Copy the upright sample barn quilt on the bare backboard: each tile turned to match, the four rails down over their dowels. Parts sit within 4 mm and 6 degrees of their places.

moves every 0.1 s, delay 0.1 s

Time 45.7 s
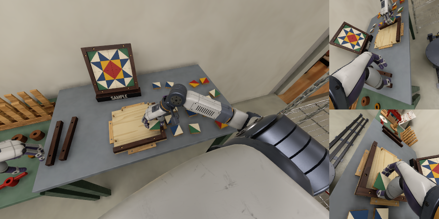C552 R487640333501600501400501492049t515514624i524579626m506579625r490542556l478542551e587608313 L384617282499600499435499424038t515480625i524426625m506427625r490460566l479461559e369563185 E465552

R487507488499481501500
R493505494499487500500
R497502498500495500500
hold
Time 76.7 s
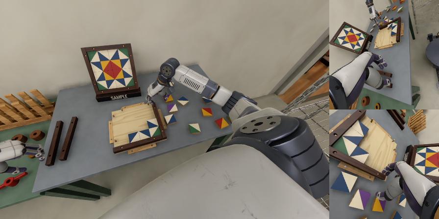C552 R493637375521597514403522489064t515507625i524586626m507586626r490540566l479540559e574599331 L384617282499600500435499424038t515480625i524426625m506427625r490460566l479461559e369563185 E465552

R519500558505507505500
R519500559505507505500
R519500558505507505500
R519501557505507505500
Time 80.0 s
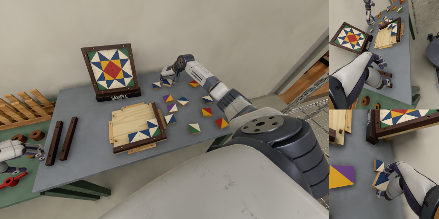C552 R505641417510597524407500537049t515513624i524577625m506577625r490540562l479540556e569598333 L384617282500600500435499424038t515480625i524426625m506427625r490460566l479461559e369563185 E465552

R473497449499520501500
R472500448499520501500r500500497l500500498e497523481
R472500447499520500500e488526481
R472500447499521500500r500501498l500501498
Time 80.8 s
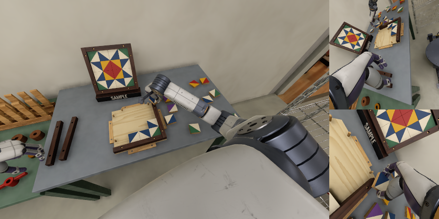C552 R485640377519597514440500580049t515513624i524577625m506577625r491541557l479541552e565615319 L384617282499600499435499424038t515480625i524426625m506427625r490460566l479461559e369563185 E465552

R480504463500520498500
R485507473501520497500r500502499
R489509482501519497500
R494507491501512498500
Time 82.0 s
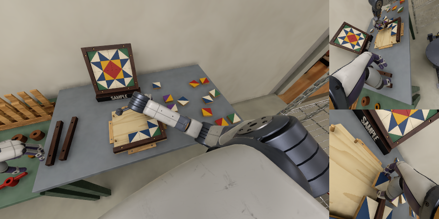C552 R477645362526596508471500596049t515513624i524577625m506577625r490543556l478542551e547624311 L384617282500600500435499424038t515480625i524426625m506427625r490460566l479461559e369563185 E465552

R501513500
R501509500
R502506501
R503503501t500510499i499495500m500494499
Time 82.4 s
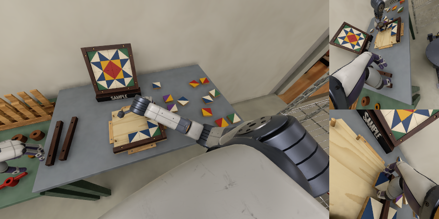C552 R477650362525596508471500596049t515513624i524577625m506577625r490543556l478542551e548624309 L384617282499600500435499424038t515480625i524426625m506427625r490460566l479461559e369563185 E465552

R503502500t500503500i500498500m500498500
R501501498t500499500i500501500m500501500
R501500499498501499500t500497500i500503500m500503500
R500499500496501499500t500495500i500505500m500505500
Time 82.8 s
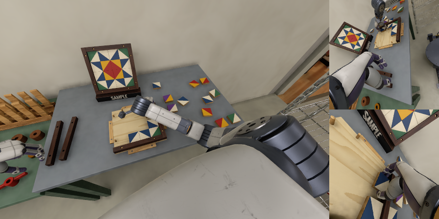C552 R478650362525596508471500596052t515511624i524579625m506579625r490543556l478542551e549625309 L384617282500600500435499424038t515480625i524426625m506427625r490460566l479461559e369563185 E465552

R501498501493501503500t500495500i500506500m500506500r500498504l500499501
R501498502491501507500t500499500i500507500r500499504l500498505
R502497502490501510500i500505500r500498507l500499504
R502497503490501511500i500501500e508499500
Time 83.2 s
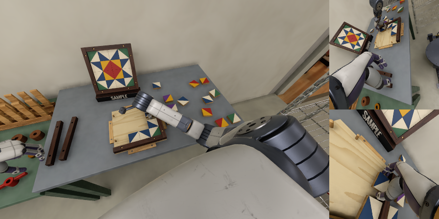C552 R478650362520598498472508596063t515508624i524586625m506585625r490541560l478540554e549625309 L384617282500600500435499424038t515480625i524426625m506427625r490460566l479461559e369563185 E465552

R502497502490501512500i500499500r500499505l500500502
R502497503489501510500i500498500r500500502
R501496501487501505500r500500502
R500495500485500499500l501500502
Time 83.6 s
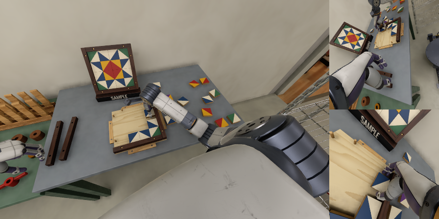C552 R478649362506598484471517594062t515508624i524585625m506585625r490540565l478540557e551624309 L384617282499600500435499424038t515480625i524426625m506427625r490460566l479461559e369563185 E465552

R501496494489500497500
R504498488
R505499485l500500501
R505499486l500499501
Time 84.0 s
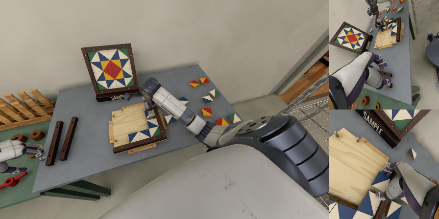C552 R479647359509596472472529591062t515508624i524585625m506585625r490540566l479540559e548624311 L384617282500600499435499424038t515480625i524426625m506427625r490460566l479461559e369563185 E465552

hold
R501501497
hold
hold
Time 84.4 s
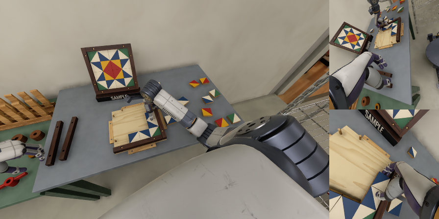C552 R480647356509596472472529591062t515508624i524585625m506585625r490540566l479539559e550625309 L384617282500600500435499424038t515480625i524426625m506427625r490460566l479461559e369563185 E465552

hold
R499498502
R498495504
R498488504
R502480502500501500500t500499500i500501500m500501500
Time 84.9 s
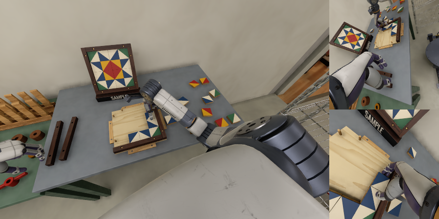C552 R480646357509596472472529591062t515508624i524585625m506585625r490540566l479539559e549624310 L384617282499600500435499424038t515480625i524426625m506427625r490460566l479461559e369563185 E465552

R515477499502506499500
R530478498504511498500m500501500
R546487498504516497500i500501500
R555494498504517496500
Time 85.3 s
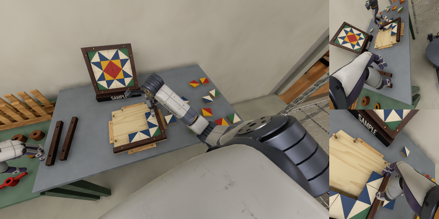C552 R485639357508596474479527594063t515508624i524586625m506586625r490540566l479539559e551623311 L384617282500600500435499424038t515480625i524426625m506427625r490460566l479461559e369563185 E465552

R561499498504518496500
R561499498505518496500
R561500498505519496500
R561500498504518497500
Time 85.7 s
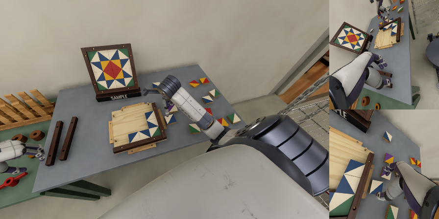C552 R507637356506597478503522598063t515508624i524586625m506586625r490540566l479539559e565624304 L384617282500600500435499424038t515480625i524426625m506427625r490460566l479461559e369563185 E465552

R561500498504518497500e540495477
R561500498504518497500e538493475
R561500498504519497500
R561500498504519497500
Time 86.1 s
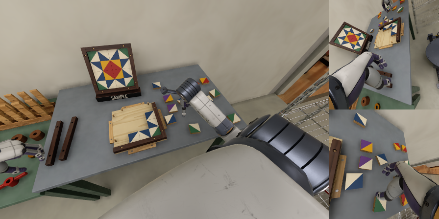C552 R531637356505598483528515595063t515508624i524586625m506586625r490540566l479539559e581622295 L384617282500600500435499424038t515480625i524426625m506427625r490460566l479461559e369563185 E465552

R560500497504518497500
R561500497505518498500
R561500498505519498500
R561501498504519498500
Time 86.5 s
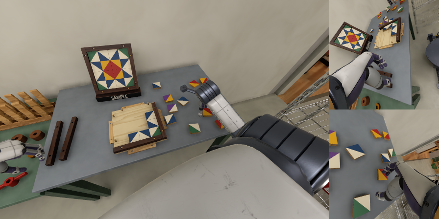C552 R554637355503599487551509586064t515508624i524586625m506586625r490540566l479539559e591620282 L384617282500600500435499424038t515480625i524426625m506427625r490460566l479461559e369563185 E465552

R561501498504519499500e513494474
R561501498504519499500
R560501498504519499500
R557503498504519499500
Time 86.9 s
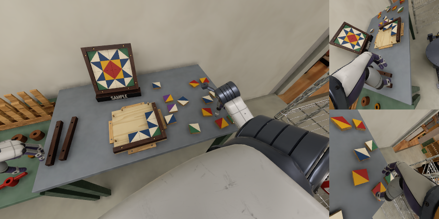C552 R578637354502600492571504570064t515508624i524586625m506586625r490540566l479539559e596618271 L384617282500600500435499424038t515480625i524426625m506427625r490460566l479461559e369563185 E465552

R546512498504519499500
R534520498504519500500
R520524499503518500500
R510521499503517500500e488508499
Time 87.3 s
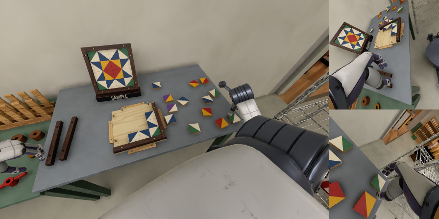C552 R597641354500600497587501550064t515508624i524586625m506586625r490540566l479539559e594619266 L384617282499600500435499424038t515480625i524426625m506427625r490460566l479461559e369563185 E465552

R503514500502511500500
R501506500501505500500
hold
hold
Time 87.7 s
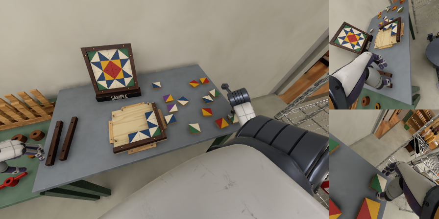C552 R600647354500600500594500535064t515508624i524586625m506586625r490540566l479539559e591621265 L384617282499600500435499424038t515480625i524426625m506427625r490460566l479461559e369563185 E465552

R499505500500500499500
R499510500
R500514500
R500513500t500505500i500495500m500495500
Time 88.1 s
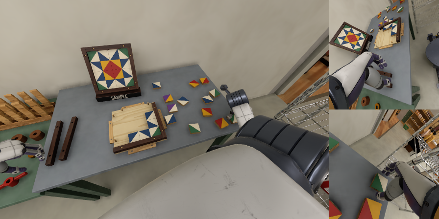C552 R600649354500600500594500535064t515508624i524586625m506586625r490540566l479539559e590622265 L384617282499600500435499424038t515480625i524426625m506427625r490460566l479461559e369563185 E465552

R500510500
R500507500500501500500t500505500i500495500m500495500
Rt500504500i500495500m500495500
R500502500t500504500i500495500m500495500
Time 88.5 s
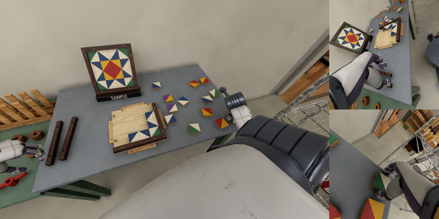C552 R600653354501600500594500534053t515513624i524581625m506581625r490540566l479539559e589622264 L384617282499600500435499424038t515480625i524426625m506427625r490460566l479461559e369563185 E465552

Rt500499500i500499500m500499500
R500499500t500505500i500499500m500499500
R500492500t501510499i499497499m500497499r500500497l501501498
R498483500500499500500t501514498i499494499m500494498
R491473499500494500500r500500497l501500497
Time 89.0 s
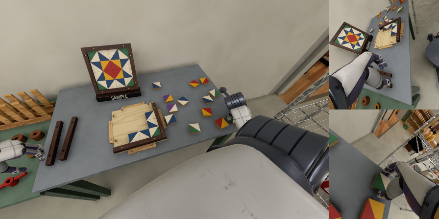C552 R600652354500600500594500534051t515514624i524579625m506579626r490540565l479539559e589622264 L384617282499600500435499424038t515480625i524426625m506427625r490460566l479461559e369563185 E465552

R482469497500489500500t500513499i500492500m500492499r500500497l500500498e510493500
R466474493500486500500r500500497l500500498e508495498
R452483490500485500500r500500497l500500498e502499498
R443492489500485500500t501514498r500500497l500501498e495504499
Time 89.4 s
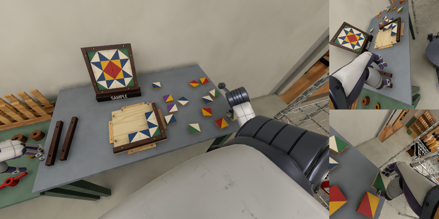C552 R593642352501600500589499545050t515514624i524578626m507578625r490540561l479540556e592621265 L384617282499600500435499424038t515480625i524426625m506427625r490460566l479461559e369563185 E465552

R441497488500485500500e493505500
R440500488500485501500i499494499m499494498r500501497l500501498e492505503
R440501488499485501500e491506506
R441500489499485501500e488507510
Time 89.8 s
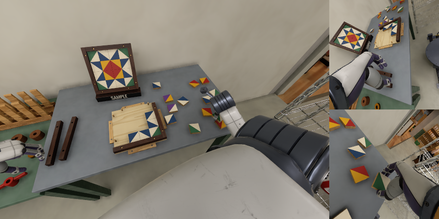C552 R571639348501600501578499562049t515514624i524578626m507578625r490540558l479541553e590622265 L384617282499600499435499424038t515480625i524426625m506427625r490460566l479461559e369563185 E465552

R440500488500485501500r499501499l500501498e486508513
R440500488500485501500e484509515
R441500488500485500500e481510517
R441500489500485500500r500502499e477510519
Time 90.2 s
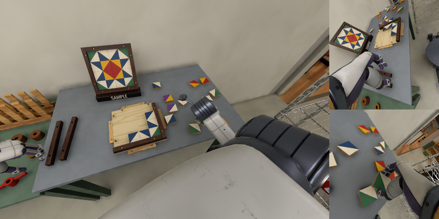C552 R547640343501600501564499577049t515514624i524579626m506579625r490541556l478542551e585625269 L384617282499600499435499424038t515480625i524426625m506427625r490460566l479461559e369563185 E465552

R441500489499485501500e474510519
R440500488499485501500e466512514
R440500488499485501500e462512511
R440500488500485500500
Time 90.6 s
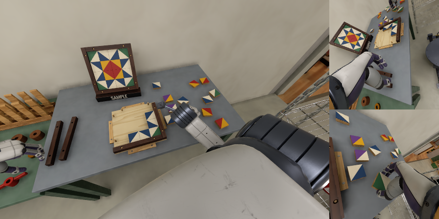C552 R524640339501600500548499588049t515514624i524579626m506579625r490543556l478542551e574629276 L384617282499600499435499424038t515480625i524426625m506427625r490460566l479461559e369563185 E465552

R441500489500485500500
R440500488500485501500
R440500488500485501500
R441500488500485501500e463503512
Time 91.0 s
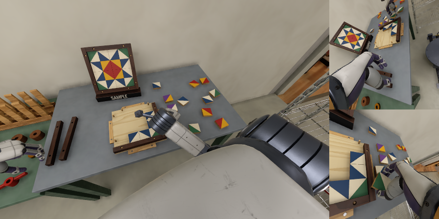C552 R501640334501600501529499596049t515514624i524579626m506579625r490543556l478542551e559633281 L384617282499600499435499424038t515480625i524426625m506427625r490460566l479461559e369563185 E465552

R441500488500485500500e463501512
R440500488500485501500e462499510
R440500488499485501500e461498508
R443500489499485501500
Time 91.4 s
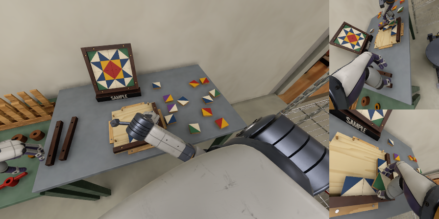C552 R477640330501600501509499600049t515514624i524579626m506579625r490543556l478542551e544634285 L384617282499600499435499424038t515480625i524426625m506427625r490460566l479461559e369563185 E465552

R444500489500485500500
R451501490500485500500
R458503492500485501500
R469506494500485501500
